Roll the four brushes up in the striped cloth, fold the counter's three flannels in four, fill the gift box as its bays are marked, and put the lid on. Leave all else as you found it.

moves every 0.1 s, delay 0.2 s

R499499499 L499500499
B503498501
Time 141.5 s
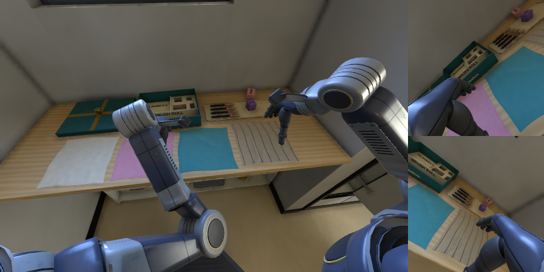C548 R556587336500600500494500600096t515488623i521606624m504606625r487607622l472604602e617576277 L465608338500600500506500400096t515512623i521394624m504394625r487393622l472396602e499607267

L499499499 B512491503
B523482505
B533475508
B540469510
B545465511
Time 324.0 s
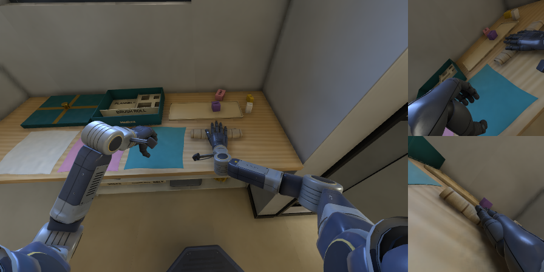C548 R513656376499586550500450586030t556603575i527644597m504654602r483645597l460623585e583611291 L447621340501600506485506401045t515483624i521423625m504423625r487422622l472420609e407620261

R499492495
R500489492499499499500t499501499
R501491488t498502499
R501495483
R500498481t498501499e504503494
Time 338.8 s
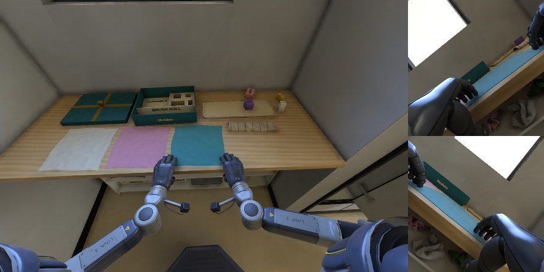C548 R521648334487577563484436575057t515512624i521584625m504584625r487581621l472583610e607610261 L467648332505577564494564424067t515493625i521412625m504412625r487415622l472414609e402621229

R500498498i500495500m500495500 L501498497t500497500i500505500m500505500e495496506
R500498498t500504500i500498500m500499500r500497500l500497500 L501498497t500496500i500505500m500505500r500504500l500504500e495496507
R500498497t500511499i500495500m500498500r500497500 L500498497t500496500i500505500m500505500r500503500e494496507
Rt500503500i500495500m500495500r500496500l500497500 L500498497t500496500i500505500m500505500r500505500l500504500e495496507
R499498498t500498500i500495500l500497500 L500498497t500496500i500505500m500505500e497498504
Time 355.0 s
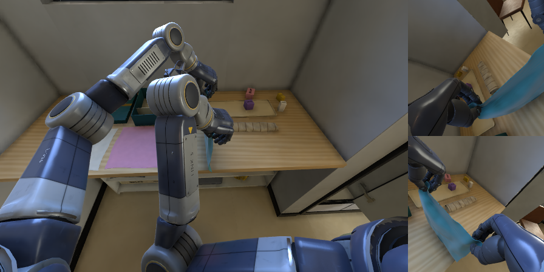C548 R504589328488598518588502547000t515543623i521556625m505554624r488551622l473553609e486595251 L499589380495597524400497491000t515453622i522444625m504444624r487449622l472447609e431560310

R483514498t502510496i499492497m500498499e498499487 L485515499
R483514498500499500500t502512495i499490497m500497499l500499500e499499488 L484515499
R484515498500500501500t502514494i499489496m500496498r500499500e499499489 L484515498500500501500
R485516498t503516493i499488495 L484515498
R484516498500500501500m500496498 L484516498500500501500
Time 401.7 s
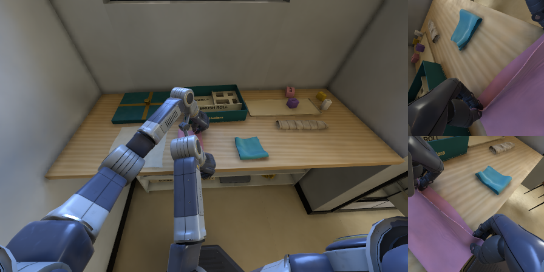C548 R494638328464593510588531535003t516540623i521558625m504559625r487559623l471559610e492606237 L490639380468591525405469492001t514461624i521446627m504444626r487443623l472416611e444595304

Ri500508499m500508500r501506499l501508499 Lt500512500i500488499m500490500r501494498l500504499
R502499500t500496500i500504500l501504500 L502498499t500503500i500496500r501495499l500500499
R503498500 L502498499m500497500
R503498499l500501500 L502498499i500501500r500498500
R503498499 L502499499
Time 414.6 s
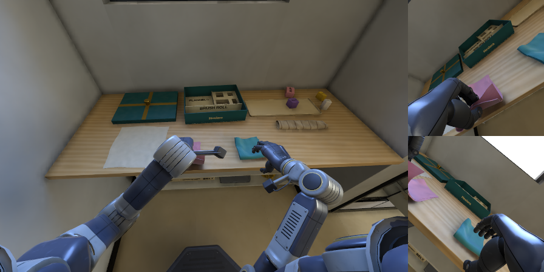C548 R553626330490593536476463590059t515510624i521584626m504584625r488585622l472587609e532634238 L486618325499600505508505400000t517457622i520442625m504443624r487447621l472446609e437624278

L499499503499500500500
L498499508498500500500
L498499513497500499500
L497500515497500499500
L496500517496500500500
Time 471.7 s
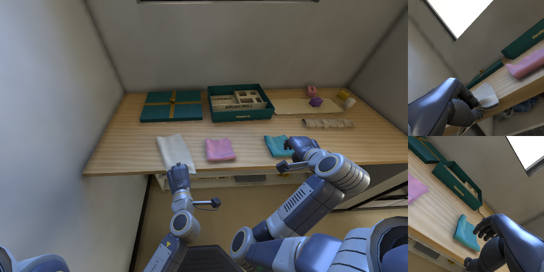C548 R579618330518595526501474597050t515514625i521579625m504580625r487579622l473582609e533632260 L479641326485578561519563425000t513462625i518448626m504449626r488453622l472451609e451631208

L501483499491496497500
L500482499490496496500
L500483499490498496500
L500485500489500496500
L499487500489500495500e469499569
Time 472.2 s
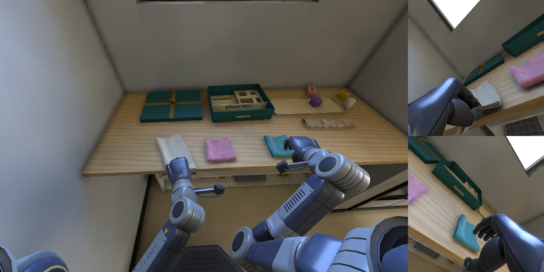C548 R579618329518595526501474597050t515514625i521579625m504580625r487579622l473582609e533632260 L479633326488587547528549417000t513462625i518448626m504449626r488453622l472451609e446636227

L498487499489500496500e476493563
L499487499489500496500e486489554
L500486500489500495500
L500485500489500495500
L499486500489500495500
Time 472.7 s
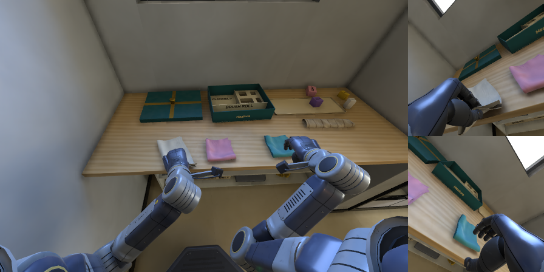C548 R579618329518595526501474597050t515514625i521579625m504580625r487579622l473582609e533632259 L479626325495596528531528409000t513462625i518448626m504449626r488453622l472451609e436632259

L499487500490500496500
L500488501492500496500e514495515
L501488501495500496500e531504498
L500494499495500498500e538508487
Le525506489
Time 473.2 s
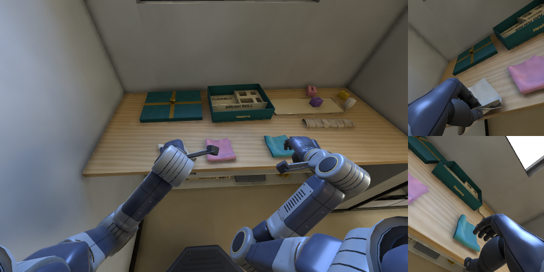C548 R579618329518595526501474597050t515514625i521579625m504580625r487579622l473582609e533632259 L480619325504599511532509406000t513462625i518448626m504449626r488453622l472451609e443629269

hold
L498500499
L499500499500500500500
hold
hold
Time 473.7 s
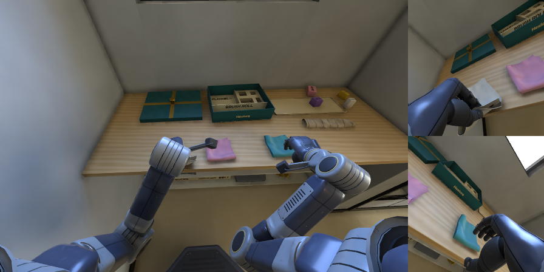C548 R579618329518595526501474597050t515514625i521579625m504580625r487579622l473582609e533632260 L480618325505600507532505406000t513462625i518448626m504449626r488453622l472451609e449630267

L498499503
L495499507499499500500
L493500510498499499500
L492500513497499499500
L491499515497499499500
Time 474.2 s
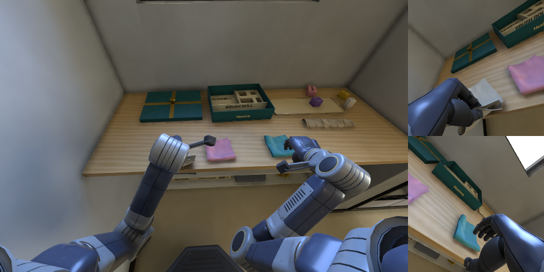C548 R579618329518595526501474597050t515514625i521579625m504580625r487579622l473582609e533632260 L478618328505600505533503406000t513462625i518448626m504449626r488453622l472451609e449630268

L491500516497499499500
L490501517497499499500
L490502517497499499500
L490503517497499498500
L490505516496499498500
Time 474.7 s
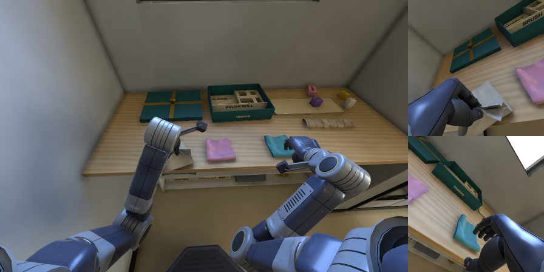C548 R579618329518595526501474597050t515514625i521579625m504580625r487579622l473582609e533632260 L473619336507600499535497406000t513462625i518448626m504449626r488453622l472451609e449627273

L491508515495500498500
L491510515495500497500
L491511514495500497500
L492512513494500498500
L493513512494500498500
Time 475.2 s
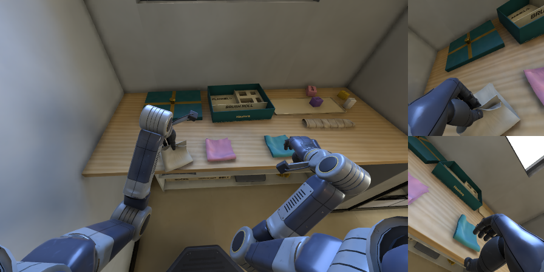C548 R579618329518595526501474597050t515514625i521579625m504580625r487579622l473582609e533632260 L468624346512599489535485407000t514462625i518448626m504449626r488453622l472451609e447624278

L493514512495500497500
L494516510495500497500
L495517508494500497500
L496516507495500497500
L497514505496500498500
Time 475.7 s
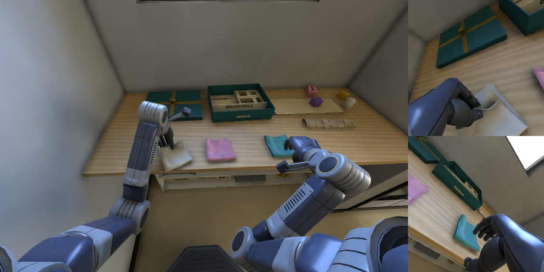C548 R579618329518595526501474597050t515514625i521579625m504580625r487579622l473582609e533632260 L465632352517596477534473410000t514462625i518448626m504449626r488453622l472451609e446623280

L498511503497500499500
L498508502497500499500
L499504501
hold
hold
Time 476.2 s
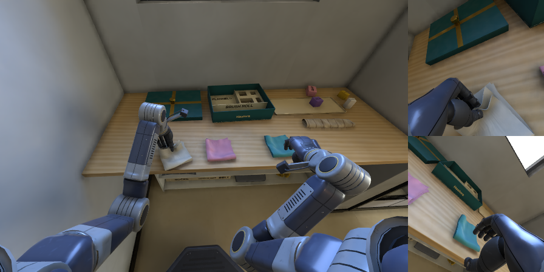C548 R579618329518595526501474597050t515514625i521579625m504580625r487579622l473582609e533632259 L464638354520594471533466412000t514462625i518448626m504449626r488453622l472451609e446622281

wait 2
Lm500508496
L499499501t503484494i503506498m500500498r499493501l498494501
L499498501t502505499i503487502m500490499r499481501l498481501
L499498501t501519499i502479500m501479500r500473500l500472500
L499498501t500524499i500479499m501481500r500479499l501478499
L499498501t500518500i500485499m500487500r501489499
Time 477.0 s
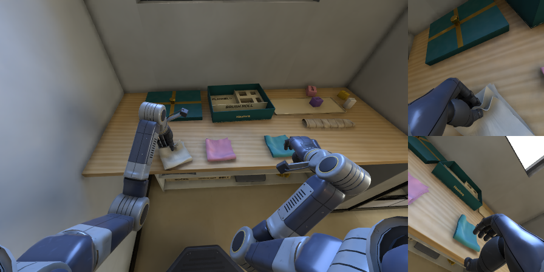C548 R579618329518595526501474597050t515514625i521579625m504580625r487579622l473582609e533632259 L463638355520594471533466412003t515461624i521443627m504444625r487442623l470440611e446622282

L499498501i501493499m500491500r500494499l501496499
L499498501501499500500
L499497501m500497500r500498500
L499498501
L499498501
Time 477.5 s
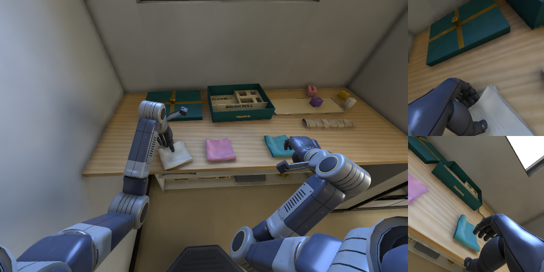C548 R579618329518595526501474597050t515514625i521579625m504580625r487579622l473582609e533632259 L463637356520594472533466412044t515483624i521424625m504424625r487424621l472422609e446621282

L499497501
L499494500501500500500
L500490499502500501500
L500485499504500502500
L500482499505500502500
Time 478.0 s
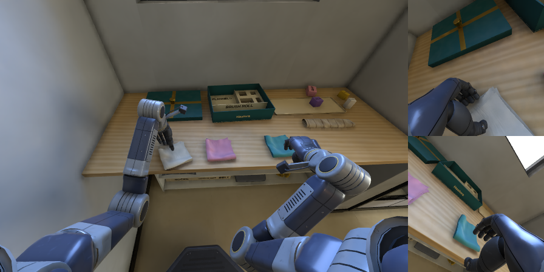C548 R579618329518595526501474597050t515514625i521579625m504580625r487579622l473582609e533632259 L462635357520594473533468412044t515483624i521424625m504424625r487423622l472422609e446620283

L501481496506500503500
L503481492508501504500
L505485488510502505500
L507489486511503507500
L508492484512504507500
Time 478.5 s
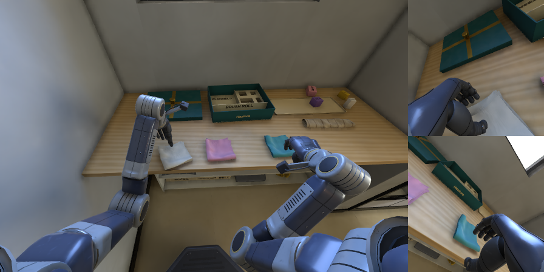C548 R579618329518595526501474597050t515514625i521579625m504580625r487579622l473582609e533632259 L463625355514598485534481408044t515483624i521424625m504424625r487423622l472422609e446622281

L508494482512504507500
L508494482511503506500
L507494484510503505500
L505496488508502505500
L503497491505501504500
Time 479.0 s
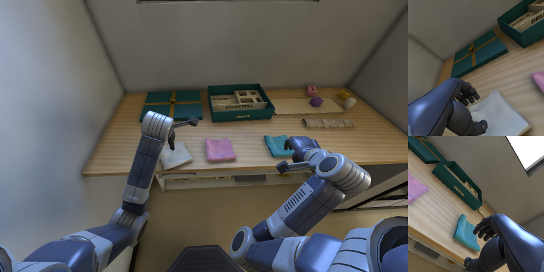C548 R579618329518595526501474597050t515514625i521579625m504580625r487579622l473582609e533632260 L467621347501600507529506405044t515483624i521424625m504424625r487423622l472422609e446628271

L502498495502501502500
hold
L500500499
hold
L500500498501500500500t500504500i500496500m500496500r500496500l500495500
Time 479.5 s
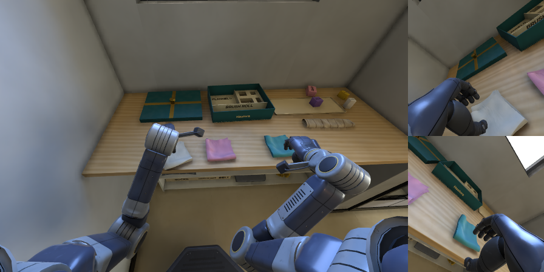C548 R579618329518595526501474597050t515514625i521579625m504580625r487579622l473582609e533632260 L468621345496599513527514405044t515483624i521424625m504424625r487423622l472422609e446630268

L500503496503500500500t500512500i500487500m500487500r500487500l501490500
L501506494505499501500t500513500i500487500m500487500r500487500l501490500
L502509491508499502500
L504511489510499503500l500497499
L504513487512499504500l500497499
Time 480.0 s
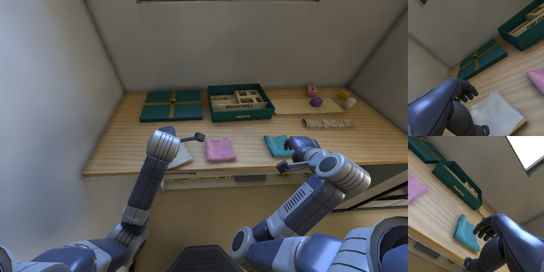C548 R579618329518595526501474597050t515514625i521579625m504580625r487579622l473582609e533632260 L469623343494598521527522406069t515495624i522411625m504411625r487410622l473411609e446633261

L504515486513499504500
L504516486513499503500l499497499
L504515486513499503500
L504515486513499504500
L504517488513499504500
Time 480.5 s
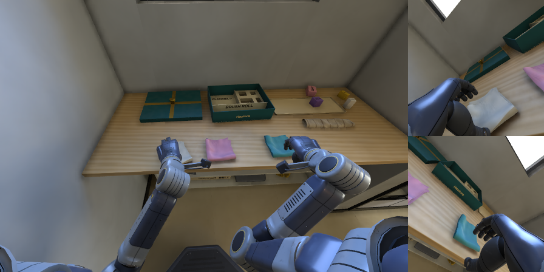C548 R579618329518595526501474597050t515514625i521579625m504580625r487579622l473582609e533632260 L471631337487589543527545415072t515497624i522410625m504410625r487410622l472408608e445637236

L504519490512500503500
L502521492510500503500
L501520495507500502500
L500517498504500501500
L499511500502500501500
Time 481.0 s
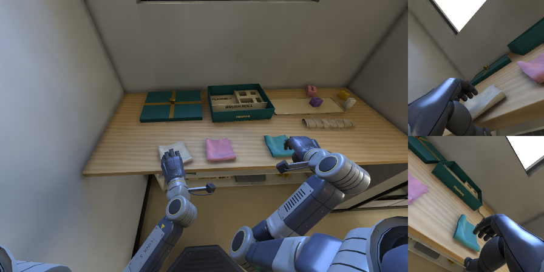C548 R579618329518595526501474597050t515514625i521579625m504580625r487579622l473582609e533632260 L473641333482578560524563426072t515497624i522410625m504410625r487410622l472408608e443634219

L499506500
L500504499
L500504499
L499505499
L499504499
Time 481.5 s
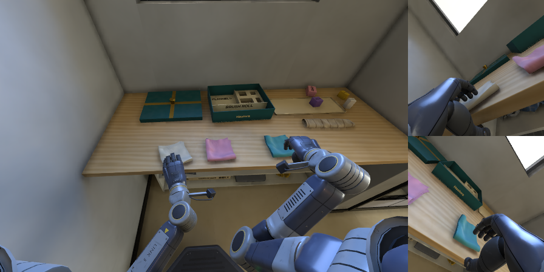C548 R579618329518595526501474597050t515514625i521579625m504580625r487579622l473582609e533632260 L473646333481577561523564427072t515497624i522410625m504410625r487410622l472408608e443634217

L500503499
L500502499
hold
hold
hold
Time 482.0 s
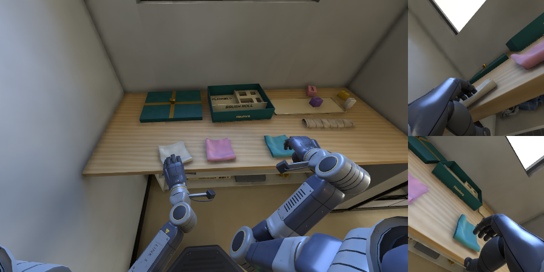C548 R579618329518595526501474597050t515514625i521579625m504580625r487579622l473582609e533632260 L472647333481577561523564427072t515497624i522410625m504410625r487410622l472408608e443634217

hold
hold
L500501500501499500500
L499502500
hold
hold
L500500499i499500500
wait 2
L500499498499500500500t500497500i500502500m500501500r500506500l500506501
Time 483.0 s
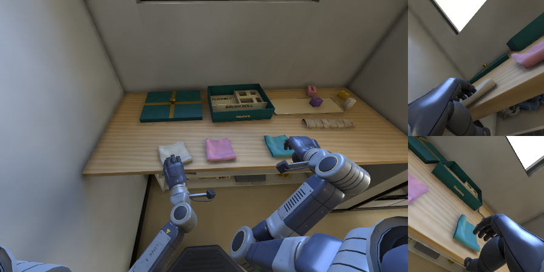C548 R579618329518595526501474597050t515514625i521579625m504580625r487579622l473582609e533632260 L472648333481576562524565428072t515497624i521410625m504410625r487410622l472408608e443634217

L499499497t500492500i500504500m500502500
L499499497t500498500i500501500m500501500
L499498497t500492500i500505500m500503500r500503500l500502500
L500498497t500498500i500504500m500503500r500501500l501500500
L500498498t500496500i500505500m500505500r500503500l500502500
L500498498i500505500m500505500
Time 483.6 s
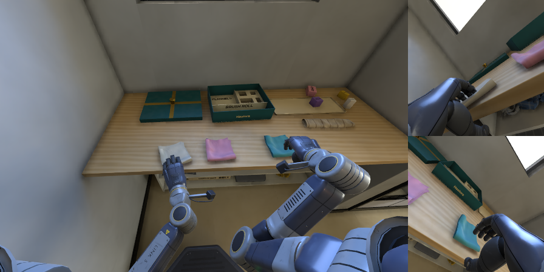C548 R579618329518595526501474597050t515514625i521579625m504580625r487579622l473582609e533632260 L472647332480577561524564427063t515490624i521413625m504412625r487416622l472415609e443634216

L499498497t500497500i500505500m500505500r500504500l500504500
L499498497t500497500i500505500m500505500l500502500
L499498497t500496500i500502500m500501500r500504500l500503500
Lt500489499i500506500m500503500r500504500l500503500
L500498498t500496500m500505500r500504500l500504500
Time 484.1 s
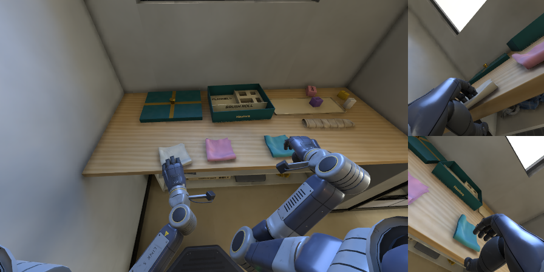C548 R579618329518595526501474597050t515514625i521579625m504580625r487579622l473582609e533632260 L472647331481577561523564427053t515486624i521419625m504418625r487420622l472418609e443633215

L500498497t500498500
L500498497t500499500i500505500m500505500r500504500l500504500
L499498497t500501500i500501500m500501500r500504500l500504500
L499498497t500494499i500503499m500502499r500504500l500504500
Lt500498500i500503500m500504500r500503500
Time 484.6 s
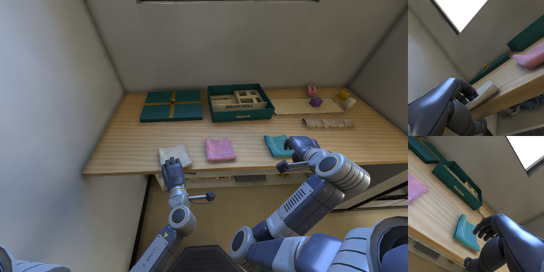C548 R579618329518595526501474597050t515514625i521579625m504580625r487579622l473582609e533632260 L472646330481577561524564427041t515480624i521424625m504424626r487425622l472423609e443633214

L499498498t500498500i500502500m500501500r500503500l500502500
L499498497t500493499i500505500m500503500l500503500
L500498497t500497500m500505500r500504500l500505500
L500497497i500504500
Lt500499501i500504500m500505500r500505500l500504500
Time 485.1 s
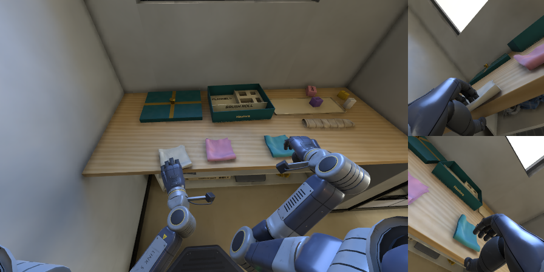C548 R579618329518595526501474597050t515514625i521579625m504580625r487579622l473582609e533632260 L472645329481577561524564427035t515477624i521427625m504426625r487430622l472427609e443633213

L499498498t500498501i500504501m500505500
L499498497t500497500i500504500m500505500r500504500l500504500
L499498497t500496500i500505500m500505500r500503500
L500498497i500502499m500501499r500504500l500505500
L500498497t500491498i500505499m500502499r500504500
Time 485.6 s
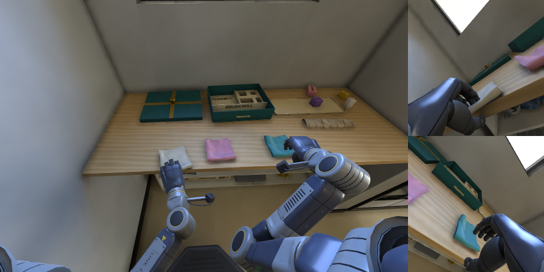C548 R579618329518595526501474597050t515514625i521579625m504580625r487579622l473582609e533632260 L471644328481577561524564427023t515472624i521434626m504434626r487436622l472434609e443632212

L500498497t500496500i500505500m500505500r500504500l500504500
L499497497t500497500i500503500m500504500
Lt500499501i500504500m500504500r500503500l501503500
L500497498t500497500i500505500m500505500
L500497498t500496500r500506500l500506500
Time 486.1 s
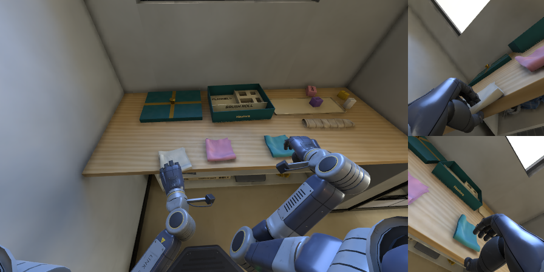C548 R579618329518595526501474597050t515514625i521579625m504580625r487579622l473582609e533632260 L471643327481577561524564427012t515466624i521440625m504440625r487441622l472440609e443632211

Lt500495500i500505500m500504500e503499497
L500499499t500495500i500506500m500505500r500506500l500505500
Lt500494500i500507500m500505500r500506500l500506500
Lt500496500i500508499m500505500r500506499
Lt500497498i500505498m500506499
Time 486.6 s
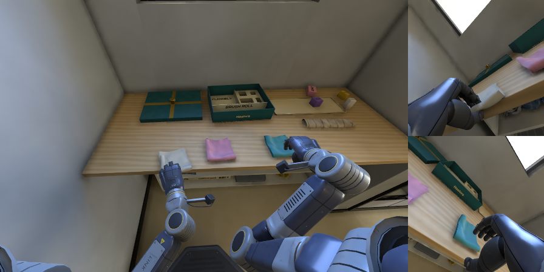C548 R579618329518595526501474597050t515514625i521579625m504580625r487579622l473582609e533632260 L471642327481577561524564427006t515465625i521443627m504445626r487448622l472446609e443632211

Lt500496498m500507499
Lt501488497i499507497m500503498l501501500
Lt502479494i499510496m500504497
Lt503471491i499513495m500505496
Lt503469489i499515494m500507496
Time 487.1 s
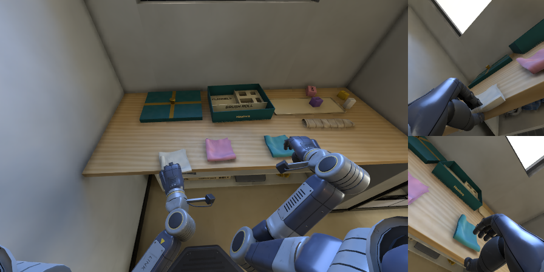C548 R579618330518595526501474597050t515514625i521579625m504580625r487579622l473582609e533632260 L471642327481576561523564427005t514468626i521449626m504448626r487452621l472451610e443632211

Lt503471489i498514494m501507497
hold
Li495512495
hold
Li499515494
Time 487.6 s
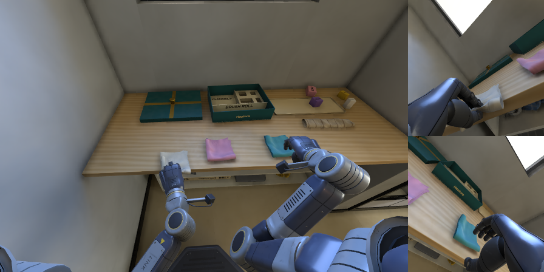C548 R579618330518595526501474597050t515514625i521579625m504580625r487579622l473582609e533632260 L471641327481576562523565427000t512463625i521449626m504446626r487452621l473451609e443632211

hold
Li497514494
hold
Li494511495
Li496513495
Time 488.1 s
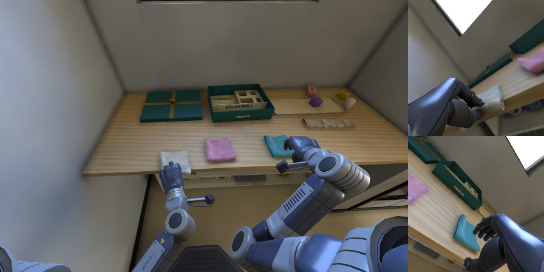C548 R579618330518595526501474597050t515514625i521579625m504580625r487579622l473582609e533632260 L471641327481576562523565427000t512462625i525450626m504446626r487452622l473451610e443632211

hold
L499502499
L499498500499500500500
L499492500
L499486502500501500500i498514494
L499481503
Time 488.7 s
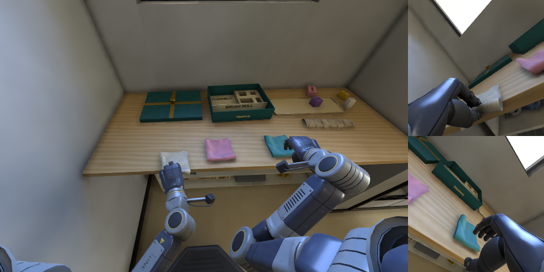C548 R579618330518595526501474597050t515514625i521579625m504580625r487579622l473582609e533632260 L471641327481577561523564427000t511462625i522449626m504446626r487452622l473451610e443632211

L500479506
L501478509500501500500
L500479513
L500480515501501500500
L500480515
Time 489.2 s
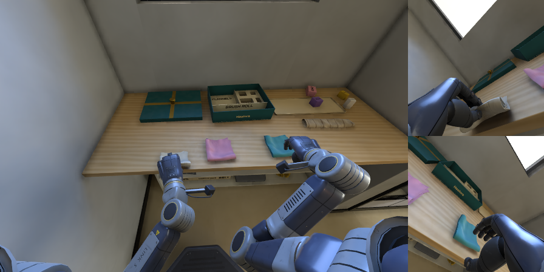C548 R579618329518595526501474597050t515514625i521579625m504580625r487579622l473582609e533632260 L471629332481577561522564426000t512462625i523450626m504446627r487452622l473451610e444634220

L500481514501502501500
L500481514
L500481515501501500500
L500481515501501500500
L500481515501501500500
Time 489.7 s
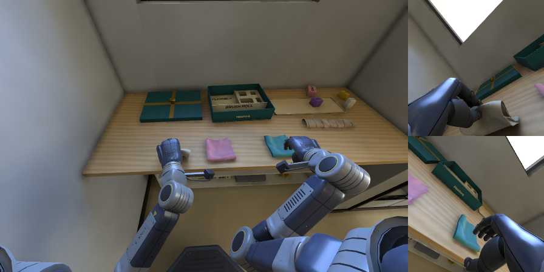C548 R579618329518595526501474597050t515514625i521579625m504580625r487579622l473582609e533632260 L471618340482576563520565427000t512462625i523450626m504446627r487452622l473451609e444636234

L500481515501502500500
L500481515
L500482514
L500484512501501500500
L500487509
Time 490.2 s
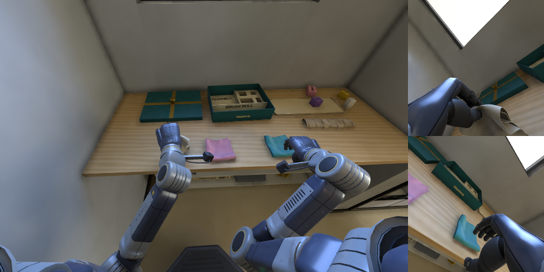C548 R579618329518595526501474597050t515514625i521579625m504580625r487579622l473582609e533632260 L472608349484575564518566427000t512462625i523450626m504446627r487452622l473451609e445636249

L500491506
L500495502500501500500
hold
hold
hold
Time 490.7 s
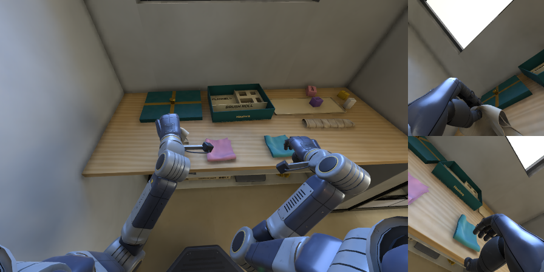C548 R579618329518595526501474597050t515514625i521579625m504580625r487579622l473582609e533632260 L472604352485575564517566427000t512462625i523450626m504446627r487452622l473451609e445634254

hold
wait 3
B501498500
B503492500
B508481501
B512470501
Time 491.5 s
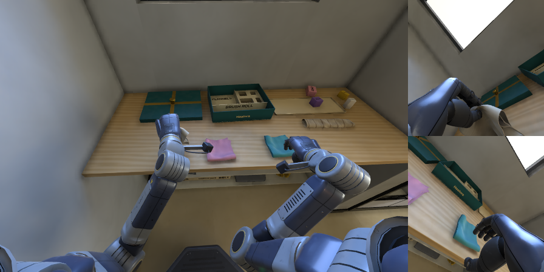C548 R579618329518595526501474596050t515514625i521579625m504580625r487579622l473582609e534632260 L472604353485575565517566427000t512462625i523450626m504446627r487452622l473451610e446635255

B516460501
B520452501
B522447501
B523444502
B524443502
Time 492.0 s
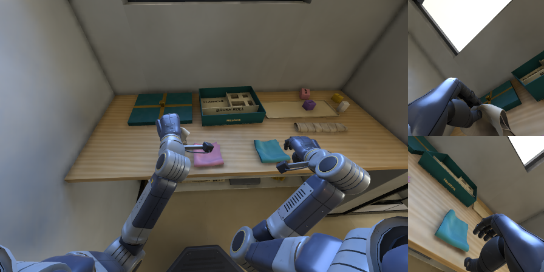C548 R579618330518595526501474597050t515514625i521579625m504580625r487579622l473582609e536632261 L472604353485575565517566427000t512462625i523450626m504446627r487452622l473451610e448634256

B524443502
B522446501
B520451501
B517459501
B513467501
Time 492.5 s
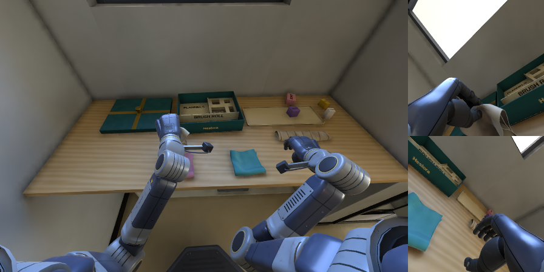C548 R579618329518595525501474597050t515514625i521579625m504580625r487579622l473582609e534632260 L471604352484575564516566427000t512462625i523450626m504446627r487452622l473451610e447634255

B509477501
B505488500
hold
hold
hold
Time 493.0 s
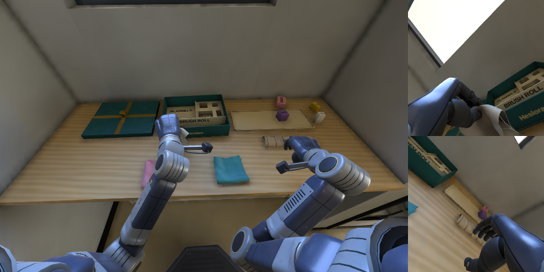C548 R578618329518595525501474597050t515514625i521579625m504580625r487579622l473582609e531632259 L471604352484575564516566427000t512462625i523450626m504446627r487452622l473451609e443635253

hold
hold
hold
hold
hold
